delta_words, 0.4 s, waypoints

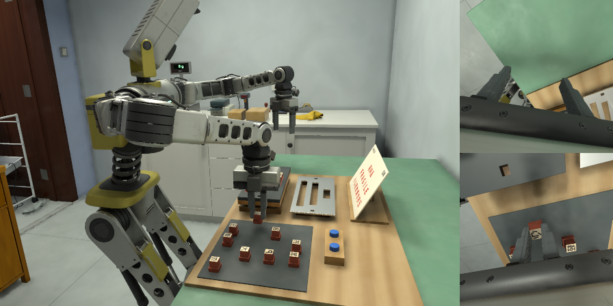R 54 397 812, 0 100 0, 97 0 -26, 16. L 198 295 1336, 0 100 0, 56 0 -83, 80. Base. Camera 448, -1 28 96, 100 5 0

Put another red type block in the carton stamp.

R left 2 up 70 away 44 close 6 L right 0 B500500500
